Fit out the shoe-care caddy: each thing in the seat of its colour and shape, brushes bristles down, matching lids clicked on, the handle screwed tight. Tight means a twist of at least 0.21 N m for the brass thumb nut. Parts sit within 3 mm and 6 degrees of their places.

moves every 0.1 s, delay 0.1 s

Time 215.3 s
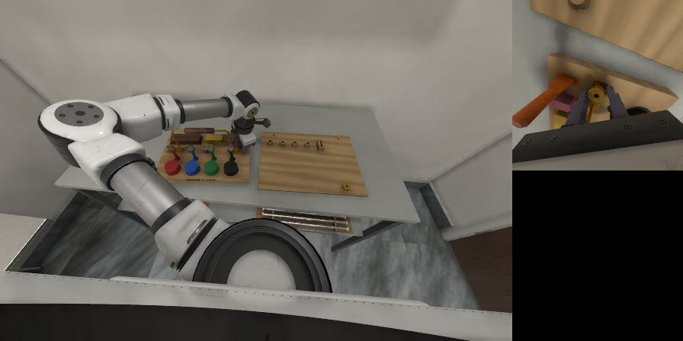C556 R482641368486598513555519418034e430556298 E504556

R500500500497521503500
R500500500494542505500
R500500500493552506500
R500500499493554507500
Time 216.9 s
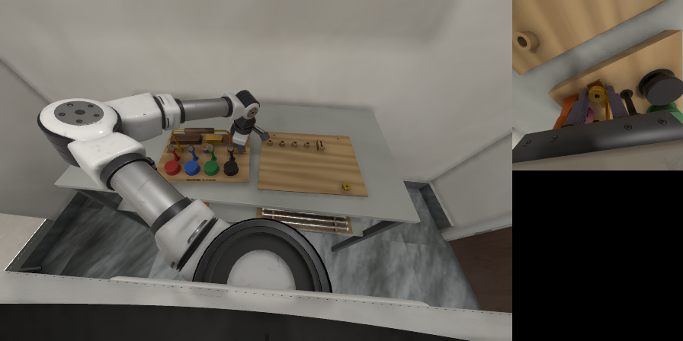C556 R482641368486598513484511402035e430556298 E504556

R500500500507446493500
R500500500507450494487e499503500
R500500500504469496500
R500500500501493499500
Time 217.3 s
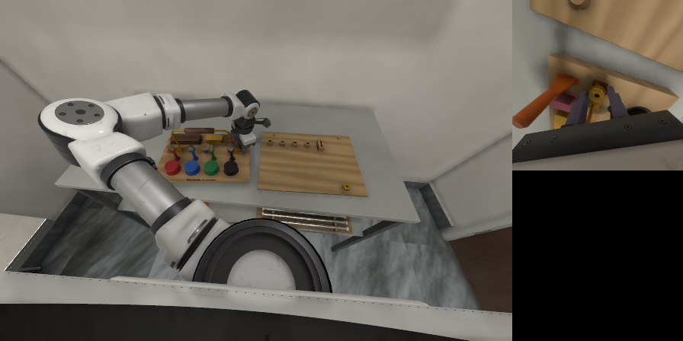C556 R482641368486598513555519418035e430556298 E504556

R500500500497521503500
R500500499495542506500
R500500499493552507500
R500500499492554507500
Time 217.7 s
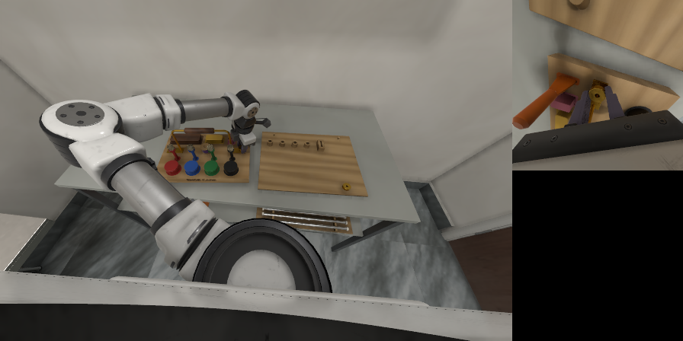C556 R482641368486598513538518409028e430556298 E504556

R500500499492554507500
R500500499492554507500
R500500499492554507500
R500501499493551506510
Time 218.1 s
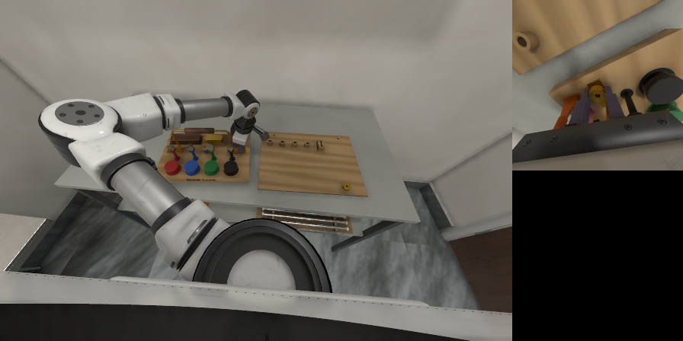C556 R482641368486598513465508407027e430556298 E504556

R500501499495532504508
R500501499498507501500
R500501499502479498500
R500500500506458495500
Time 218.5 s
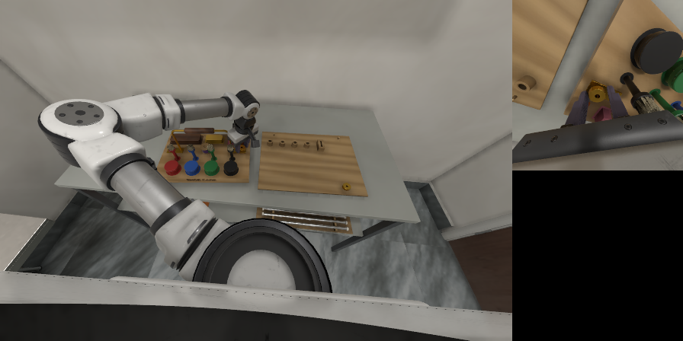C556 R482641368486598513427499431036e430556298 E504556

R500500500507448493500
R500500500507446493500
R500500500507446493500
R500500500507446494500
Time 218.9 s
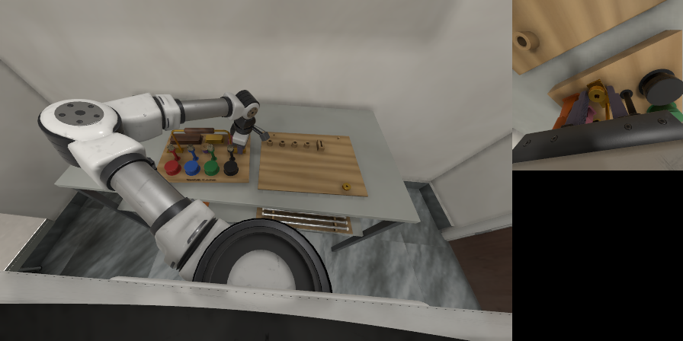C556 R482641368487598513484511402035e430556298 E504556

R500500500507446493500
R500500500507450494487
R500500500505469496500
R500500500501493499500
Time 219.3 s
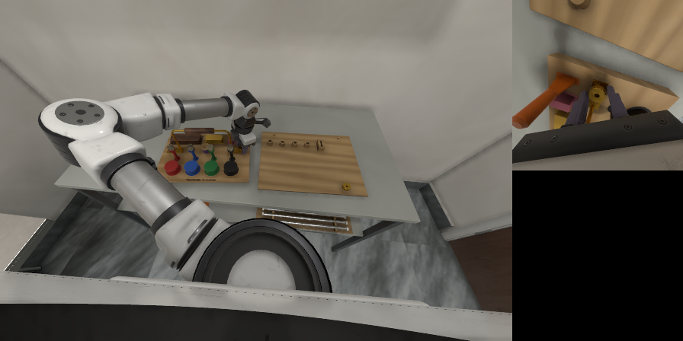C556 R482641368486598513555518418035e430556298 E504556

R500500500497521503500
R500500500494542505500
R500500499493552507500
R500500499493554507500
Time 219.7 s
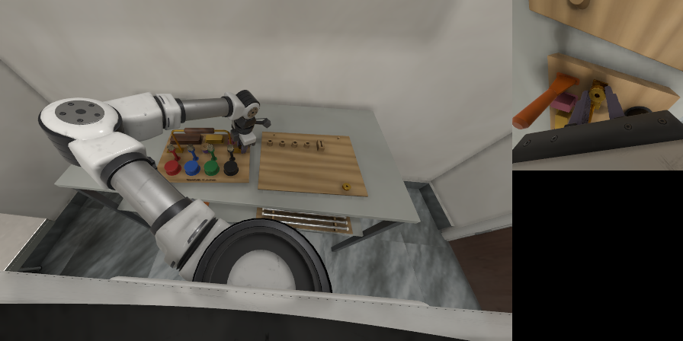C556 R482641368486598513538517409028e430556298 E504556

R500500499493554507500
R500500499492554507500
R500500499492554507500
R500501499492551506500
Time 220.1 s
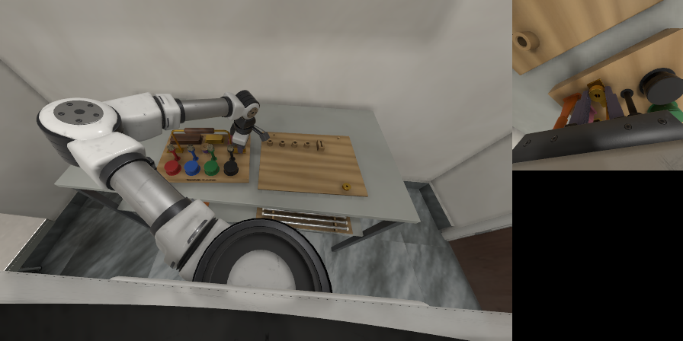C556 R482641368486598514464508407027e430555298 E504556

R500501499495533504500
R500501499498514502500
hold
hold
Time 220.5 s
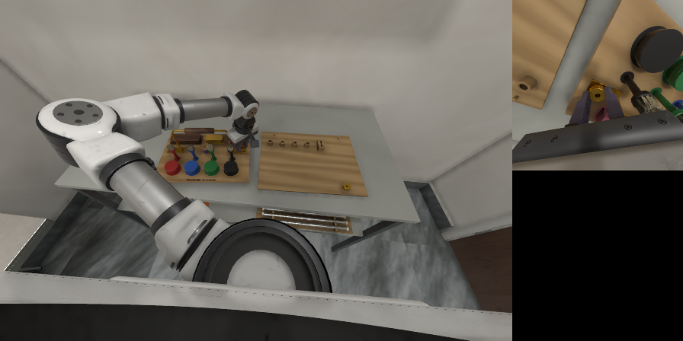C556 R482641368487598514425500434026e430555298 E504556

R500501498499497501510
R500501498500492500508
R500501498502476497500
R500501498505458495500
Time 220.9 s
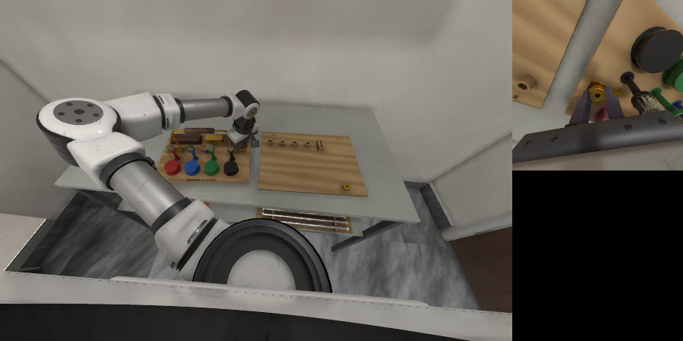C556 R482641368487598514427500432026e430555298 E504556

R500501499506447494500
R500500500507445493500e499504501
R500500500507446493500
R500500500508446493500
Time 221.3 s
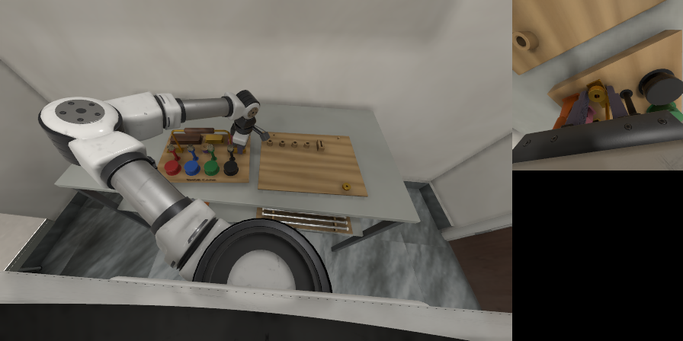C556 R482641368486598513484511402034e430556299 E504556

R500500500508446493500
R500500500507450494487
R500500500504469496500
R500500500501493499500
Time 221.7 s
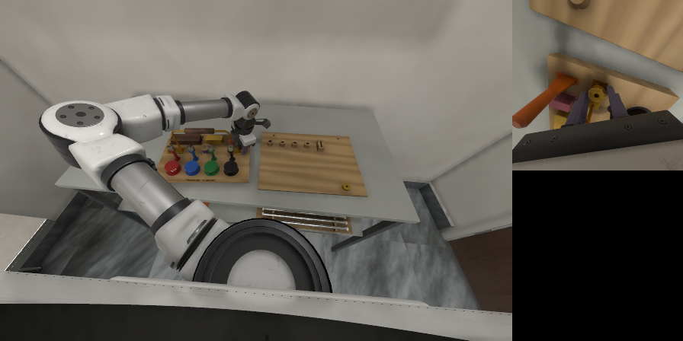C556 R482642368486598513555519418034e430557298 E504556

R500500500497521502500
R500500500494542505500
R500500500493552507500
R500500499493554507500
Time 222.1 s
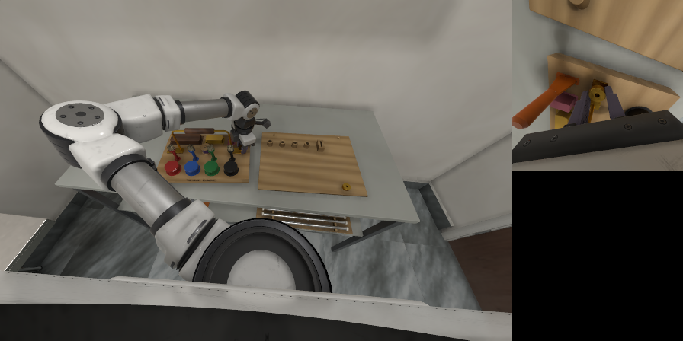C556 R482641368487598513538517409028e430557298 E504556

R500500499493554507500
R500501499492554507500
R500501499492554507500
R500501499493550507510
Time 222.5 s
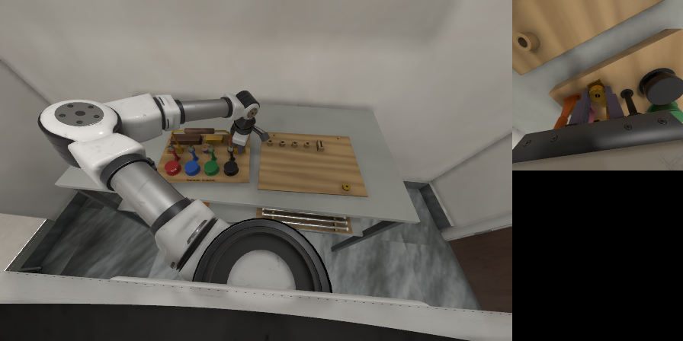C556 R482641368487598514464508407027e430556298 E504556

R500501499496531504508
R500501499498507501500
R500501499502479498500
R500501499504458495500
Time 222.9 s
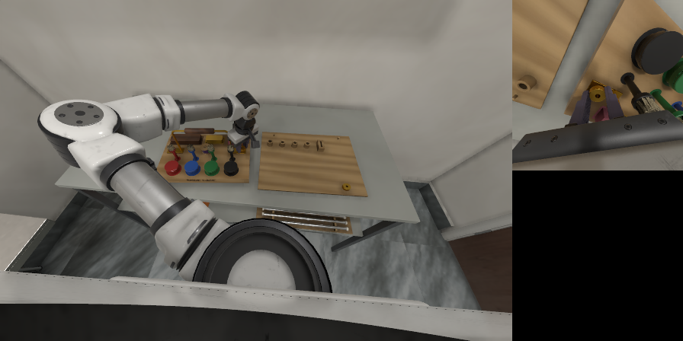C556 R483641368487598514427500431026e430556298 E504556

R499500500507448494500
R499499500507446493500
R500500500507446493500
R500500500507446493500
